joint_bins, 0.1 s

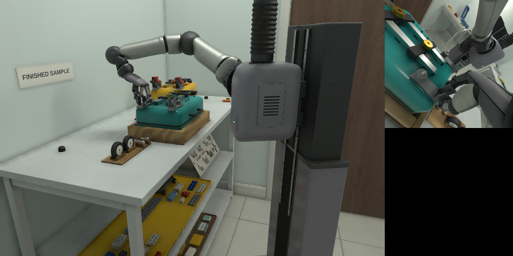R joints 136 50 31 75 -38 -111 -144, 418 -328 914, -1 -2 -100, -89 46 0, 22, tips 13 20 105, 19 54 106, 5 55 105, -9 36 47. Torso joints 639. Base. Camera 305 774 1153, -7 -95 -31, -100 8 -1

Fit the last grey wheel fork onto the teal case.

128 128 128 128 128 128 128 77 128 126 128 128 130 128 128 129 128 128 128 128 128 128 128 128
